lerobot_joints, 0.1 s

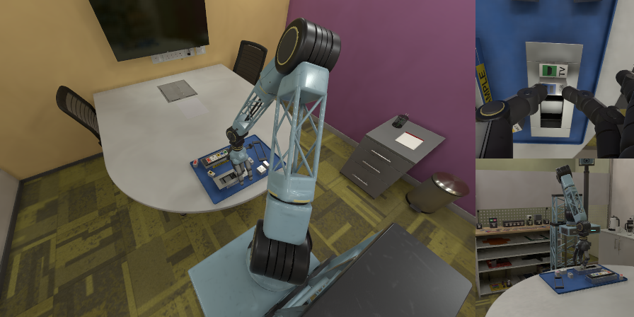R joints 46 40 30 123 139 -28 17, 554 -187 836, -1 1 -100, -100 1 1, 21, tips 0 -23 176, 30 94 176, 0 21 178, -30 95 176. Torso joints 506. Camera 6 161 1656, 56 -36 -75, -54 -84 0
{"j1.pos": 45.8, "j2.pos": 39.6, "j3.pos": 29.7, "j4.pos": 123.4, "j5.pos": 138.5, "j6.pos": -27.8, "j7.pos": 16.5, "grip.pos": 14, "thumb_x.pos": 0.0, "thumb_y.pos": -23.1, "thumb_z.pos": 175.9, "index_x.pos": 30.3, "index_y.pos": 94.5, "index_z.pos": 176.0, "middle_x.pos": 0.0, "middle_y.pos": 20.7, "middle_z.pos": 178.2, "ring_x.pos": -30.3, "ring_y.pos": 94.5, "ring_z.pos": 176.0, "t1.pos": 506.3}

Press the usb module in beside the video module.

{"j1.pos": 45.1, "j2.pos": 40.5, "j3.pos": 28.8, "j4.pos": 123.3, "j5.pos": 137.7, "j6.pos": -27.0, "j7.pos": 17.2, "grip.pos": 4, "thumb_x.pos": 0.0, "thumb_y.pos": 6.8, "thumb_z.pos": 161.1, "index_x.pos": 30.3, "index_y.pos": 94.4, "index_z.pos": 176.1, "middle_x.pos": 0.0, "middle_y.pos": -23.1, "middle_z.pos": 152.2, "ring_x.pos": -30.3, "ring_y.pos": 94.4, "ring_z.pos": 176.0, "t1.pos": 506.1}
